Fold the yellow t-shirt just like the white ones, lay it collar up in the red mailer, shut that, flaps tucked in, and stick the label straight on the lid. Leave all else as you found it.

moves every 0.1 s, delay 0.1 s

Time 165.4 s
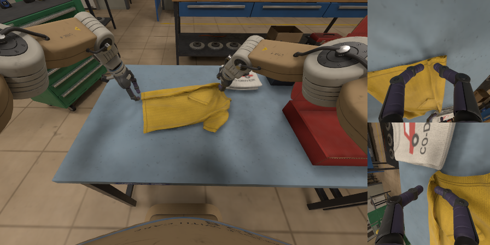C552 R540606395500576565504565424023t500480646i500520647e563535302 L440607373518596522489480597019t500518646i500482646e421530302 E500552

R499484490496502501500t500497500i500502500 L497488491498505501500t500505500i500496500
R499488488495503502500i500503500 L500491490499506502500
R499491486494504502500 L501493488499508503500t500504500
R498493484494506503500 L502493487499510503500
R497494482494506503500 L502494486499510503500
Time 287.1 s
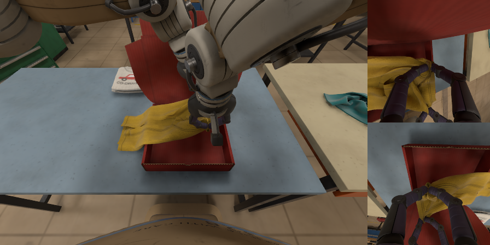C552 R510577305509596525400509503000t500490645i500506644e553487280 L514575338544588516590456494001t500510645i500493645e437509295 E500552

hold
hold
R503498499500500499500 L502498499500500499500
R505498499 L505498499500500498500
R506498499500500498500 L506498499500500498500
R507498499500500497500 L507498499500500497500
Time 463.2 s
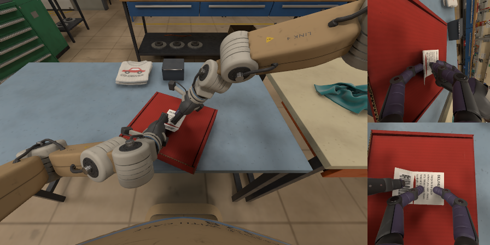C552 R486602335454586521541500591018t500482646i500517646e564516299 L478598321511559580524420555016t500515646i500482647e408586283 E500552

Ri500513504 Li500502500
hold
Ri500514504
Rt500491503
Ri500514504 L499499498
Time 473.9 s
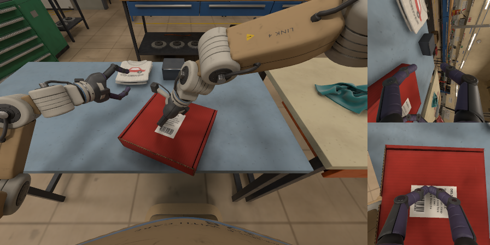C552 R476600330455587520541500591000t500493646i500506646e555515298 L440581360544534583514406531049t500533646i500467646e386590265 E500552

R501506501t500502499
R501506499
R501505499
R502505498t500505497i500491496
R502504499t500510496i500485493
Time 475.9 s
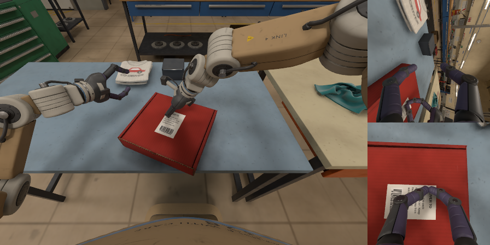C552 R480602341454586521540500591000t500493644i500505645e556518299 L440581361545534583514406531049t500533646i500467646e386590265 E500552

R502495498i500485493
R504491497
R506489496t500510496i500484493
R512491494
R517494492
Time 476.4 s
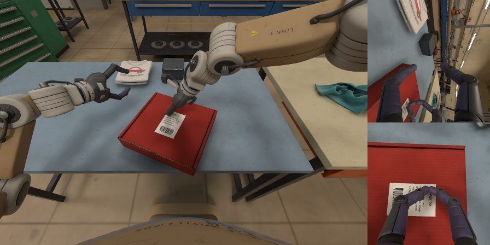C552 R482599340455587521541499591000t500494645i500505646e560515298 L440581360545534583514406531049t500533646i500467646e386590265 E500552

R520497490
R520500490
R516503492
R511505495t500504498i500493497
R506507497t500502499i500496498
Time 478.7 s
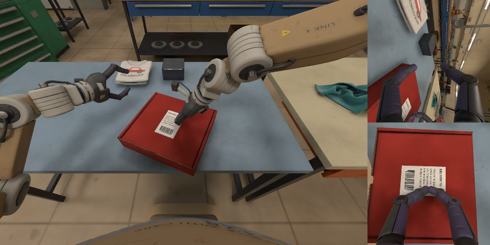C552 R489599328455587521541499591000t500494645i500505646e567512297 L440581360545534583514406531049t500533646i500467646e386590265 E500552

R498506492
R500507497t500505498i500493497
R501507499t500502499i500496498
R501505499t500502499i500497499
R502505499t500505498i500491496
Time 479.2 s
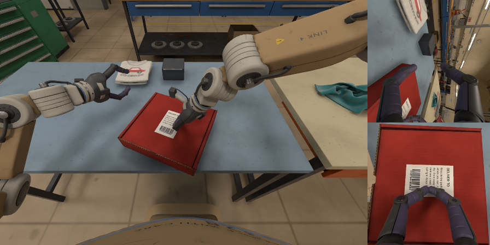C552 R487602326454586521541500591000t500493645i500506646e566514298 L440581360544534583514406531049t500533646i500467646e386590265 E500552

R502504499t500509496i500485493
R502499499t500510496
R502495499i500484493e497494498
R500491496
R498490492
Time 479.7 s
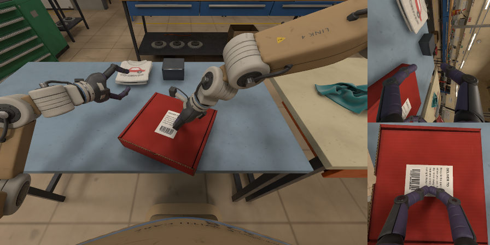C552 R488601325455587520541500591000t500494645i500505646e566512297 L440581360545534583514406531049t500533646i500467646e386590264 E500552

R495493485t500510495i500484492
R492497479
R493501480
R495503486
R498505493i500485492
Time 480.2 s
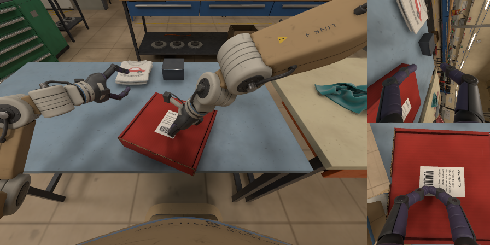C552 R484600317455587521541500591000t500494645i500505646e563510297 L440581360545534583514406531049t500533646i500467646e386590265 E500552

R500507497t500503498i500494497
R501507498t500501499i500497498
R501505499
Rt500505498i500492497
Rt500509496i500486494
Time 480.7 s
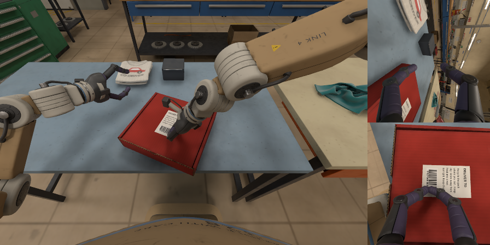C552 R484603317454587521541500591000t500493645i500505646e563512298 L440581361544534583514406531049t500533646i500467646e386590265 E500552

R502499499t500510496i500485493
R502493498i500485493
R502488495
R504485490i500486494
R511486478t500510496i500484493
R518487467
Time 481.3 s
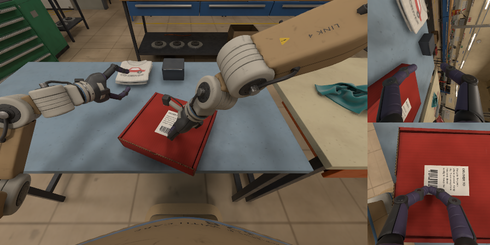C552 R486597312455587521541500591000t500494645i500505646e565507295 L440581360545534583514406531049t500533646i500467646e386590265 E500552

R521492460i500484492
R520496460
R513498474
R505499491t500507496i500489494
Rt500502499i500496498
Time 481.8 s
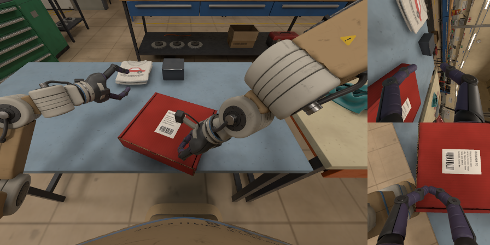C552 R493595298455587521541499591000t500494646i500505646e569503293 L440581361545534583514406531049t500533646i500467646e386590265 E500552

Rt500501499i500497498
hold
R501499498501500499500t500500499i500499499
R501499498502500498500t500495500i500505500
R501499498502500498500t500492500i500509500
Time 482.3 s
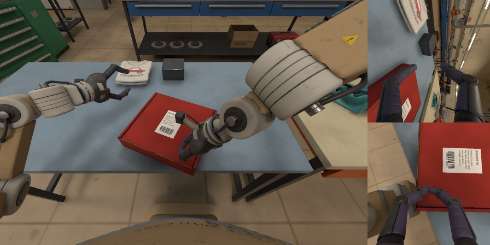C552 R493595297456587521541498591000t500492645i500506646e568502293 L440581360545534583514406531049t500533646i500467646e386590265 E500552

R501499497502500499500i500509501
R501499497502500499500t500493501i500509501
R501499496503500498500t500494500i500508500e490493496
R501498496503500498500t500495500
R500498496502500498500t500495500i500506500
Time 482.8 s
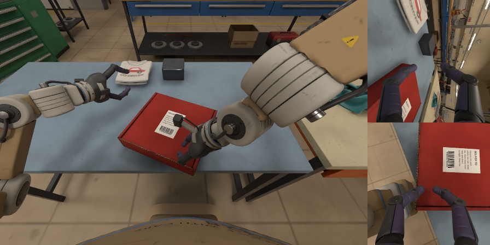C552 R494595296458587525540493591020t500481646i500518647e563499291 L440581360545534583514406531049t500533646i500467646e386590265 E500552

R500499497502500499500
R501500497503500499500t500495500i500505500
R501499496503500498500
R501499496502500498500t500495500i500505500
R501500496502500498500t500496500i500504500
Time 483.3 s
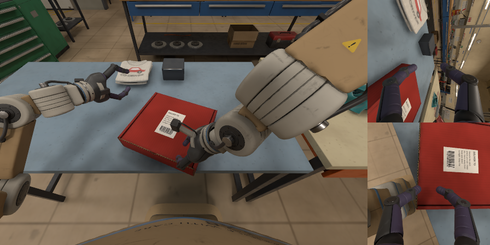C552 R493595295461588529540488591035t500474646i500525646e558497290 L440581360545534583514406531049t500533646i500467646e386590265 E500552

R501500497502500498500t500494500i500506500
R501499497503500498500t500496500
R501500497t500495500i500506500
R501501496502500499500
R502501496503501498500t500495500i500506500
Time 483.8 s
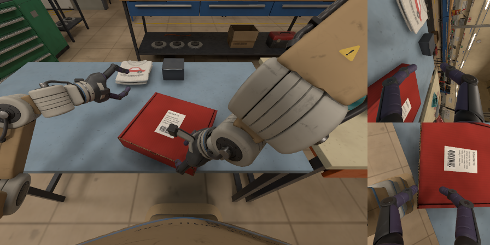C552 R494596294464588532540483590048t500467646i500532647e554496288 L440581361545534583514406531049t500533646i500467646e386590265 E500552

R501502496503500498500t500496500
R501503497502500498500t500494500i500506500
R502504497502500498500
R502503498503500499500t500495500i500505500
R501503498503500499500t500496500i500505500
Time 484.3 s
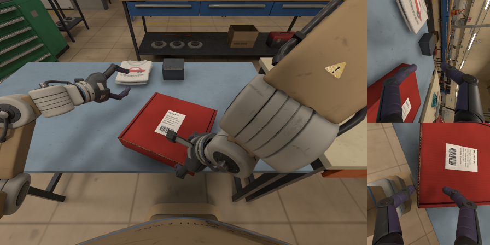C552 R494598293467587536539478589062t500460646i500539647e547496286 L440581361544534583514406531049t500533646i500467646e386590265 E500552

R501503499502501498500t500495500i500506500
R502503501502501498500t500495500i500505500
R502502501502500499500t500495500i500505500
R502501500t500495500i500505500
R501500499501500500500t500497500
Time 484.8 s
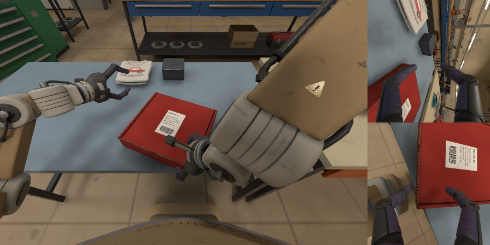C552 R495600294469587540539473588078t500453646i500547647e543496285 L440581361544534583514406531049t500533646i500467646e386590265 E500552

Ri500502500
hold
hold
R504501501501500499500t500494500i500506500
R506504503502499498500t500490500i500510500e501508506
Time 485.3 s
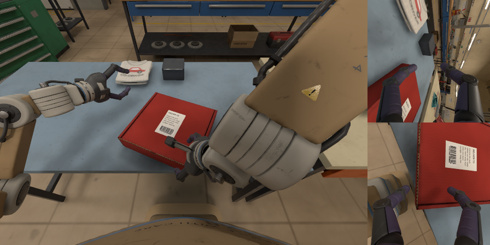C552 R495600294470586541539472588083t500450646i500549647e542496285 L440581361545534583514406531049t500533646i500467646e386590265 E500552

R505505504e504512510
R503504504e507512511
R503504504
R503503504
R503501504
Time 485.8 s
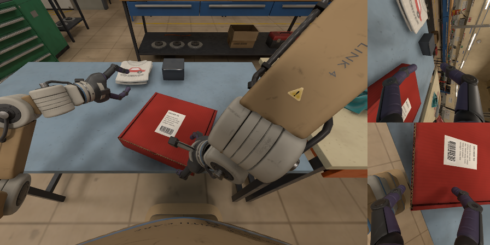C552 R497604297471586541538471588100t500441646i500558647e545501289 L440581360545534583514406531049t500533646i500467646e386590265 E500552

R503500503
R506499504500501499500
R509498506499501498500
R510498506499501498500
R510499504
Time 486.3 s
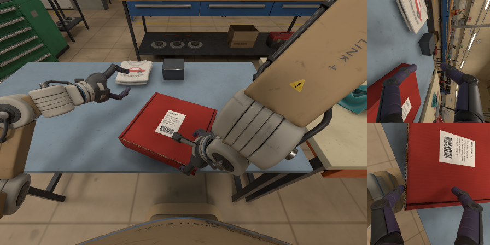C552 R500604300473587541538471588101t500441646i500558647e549502291 L440581360545534583514406531049t500533646i500467646e386590265 E500552

R509499503500500499500t500501500
R509499503500500499500
R509499503500501499500
R508498503
R508498504499500499500
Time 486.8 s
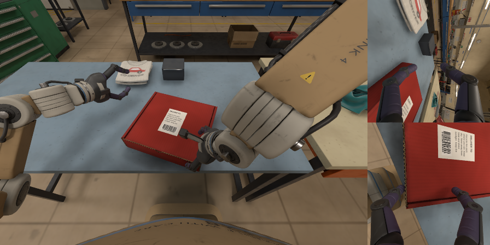C552 R504604302475588541538471588100t500441646i500558647e553502292 L440581360545534583514406531049t500533646i500467646e386590265 E500552

R509499504499500499500
R509499504
R508499503500500499500
R508499504500501498500
R509499504
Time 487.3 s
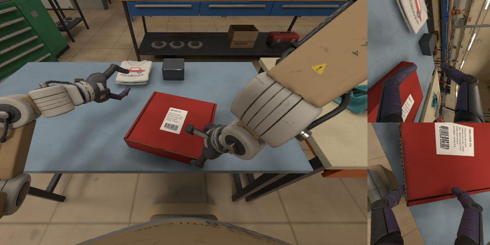C552 R509604305478589540538470587100t500441646i500558647e558502292 L440581360545534583514406531049t500533646i500467646e386590265 E500552

R509498504500500499500
R508498503
R505499502
hold
hold
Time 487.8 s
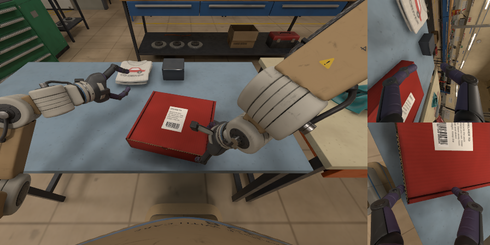C552 R511604307478589540538470588100t500441646i500558647e562502293 L440581360545534583514406531049t500533646i500467646e386590265 E500552

hold
R504499502499501499500t500501501
R508499504
R510499506500500499500
R510499506500500499500t500501500
R509498506
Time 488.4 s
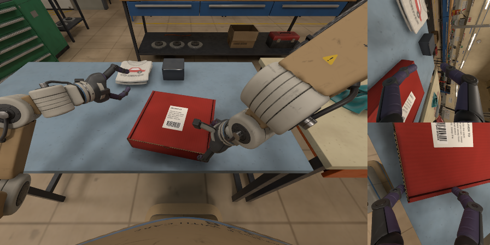C552 R514604309480590539538471588100t500441647i500558647e566502293 L440581360545534583514406531049t500533646i500467646e386590265 E500552

R509498506500501499500
R509499506500501498500
R509499507
R509499507499500499500
R509499507499500499500
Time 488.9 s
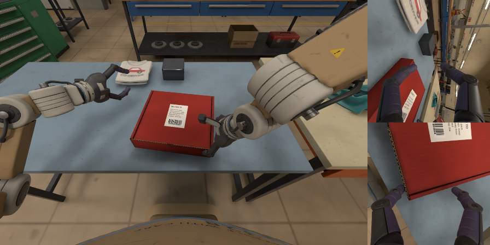C552 R519604313482591538538470588100t500441646i500558647e571503293 L440581360545534583514406531049t500533646i500467646e386590265 E500552

R509498507500501499500e506499499
R508498506500501499500e503498498
R508499507499500498500e505500499
R508499508e507503500
R508498508500501499500
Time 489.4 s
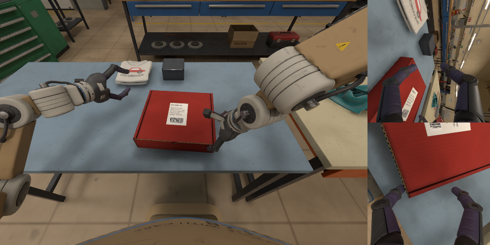C552 R523604317485592537538471588100t500441646i500558647e575503292 L440581360545534583514406531049t500533646i500467646e386590265 E500552

R508499507500501499500
R508499507
R508499507500500499500
R505498504t500500499
hold
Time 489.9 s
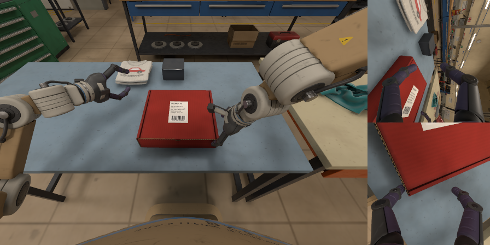C552 R527603322487592537538471588100t500441646i500558647e578503292 L440581360544534583514406531049t500533646i500467646e386590265 E500552

hold
hold
R501497492t500500501 L498496499t500512500i500488500
R501494487 L495495498t500521500i500480500
R501489490498501500500 L493494498
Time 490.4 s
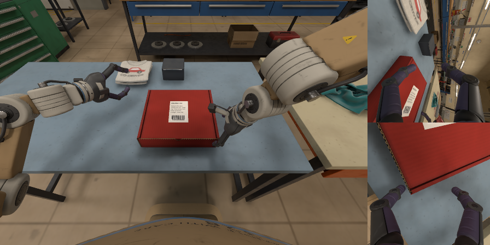C552 R527602319487592537538471588100t500441646i500558647e578502291 L438580360545534583514406531077t500548647i500454647e385589265 E500552

R502484495497501500500 L492493498
R504478498496500500500 L491492498
R504474498495500501500 L490492498
R506473499495501501500 L489491498500500500500
R507475499495500500500 L489491498
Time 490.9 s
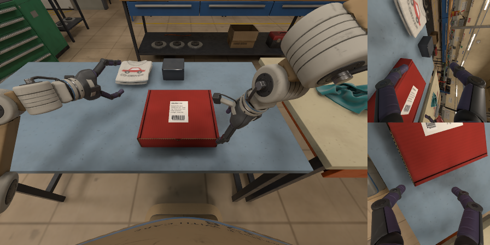C552 R529591318486594530539478589100t500441646i500558647e583495285 L433577360545534583514406531089t500554646i500447646e381586264 E500552

R510476500495500499500 L489491498
R512477502496501499500 L488491498
R515478503497501498500 L488490499
R518479504497500498500e508491488 L488490498
R520480505497500499500 L488491498
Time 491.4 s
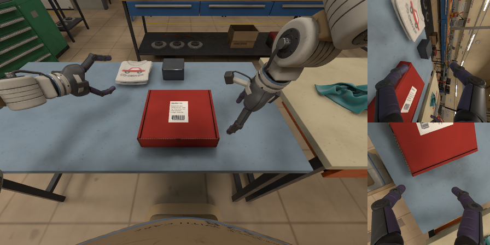C552 R537578319488597522539484591100t500441646i500558647e589490278 L426572359545534583514406531090t500554646i500447646e376582264 E500552

R522482506497501499500 L489491498
R523484507497501498500 L490492498
R522486507497500498500 L490492498
R522488506497500499500 L490492498e498496502
R522489506498501499500 L491492498
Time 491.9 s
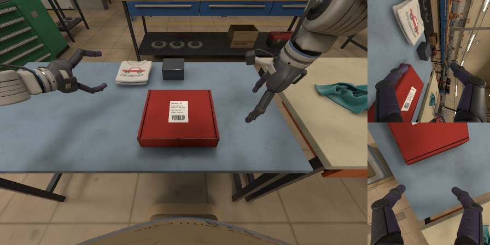C552 R547571323490598517539488591100t500441646i500558647e595489273 L420569359545534583514406531090t500554646i500447646e373579263 E500552

R520491506498501499500 L493493499
R517493505498500499500 L494494499
R511495503
hold
R501499499
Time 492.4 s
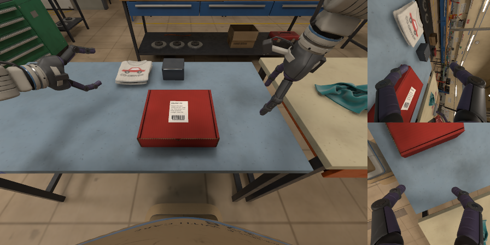C552 R554568325491599515540490591100t500441646i500558647e596488272 L417567359545534583514406531090t500554646i500447646e372577263 E500552

hold
hold
hold
hold
L501498498
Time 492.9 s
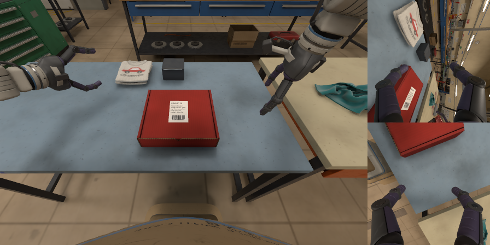C552 R554568325492599515540490591100t500441646i500558647e596488272 L417567359545534583514406531090t500554646i500447646e372577263 E500552

hold
L501498499
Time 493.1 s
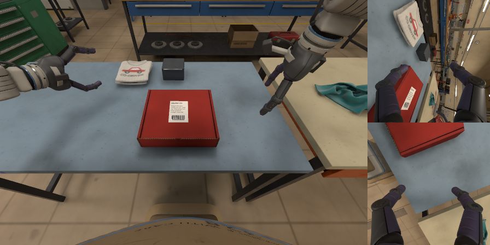C552 R554568325492599515540490591100t500441646i500558647e596488272 L418567359545534583514406531090t500554646i500447646e372577263 E500552

hold
hold
hold
hold
hold
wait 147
done
